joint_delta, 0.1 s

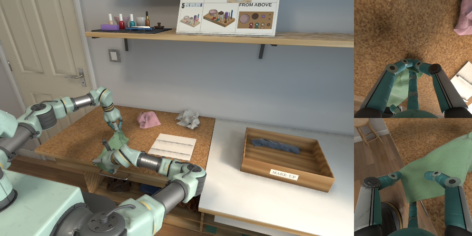R joints 72 25 -83 117 -146 56 -42, 483 105 21, 33 73 -59, 66 -63 -41, 56, tips 0 -36 147, 31 18 146, -31 18 146. L joints 98 16 -98 49 -113 93 -19, 708 154 68, 23 -6 -97, 89 -40 24, 0, tips 0 6 147, 6 -3 148, -9 -6 149. Torso joints 218. Base. Camera -141 -421 666, 85 22 -47, 25 -97 1

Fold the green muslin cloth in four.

R505499500506490517511492t500505500i496498500m503499500 L500500500500500500500505t500486492i484509489m519512487 B500500500
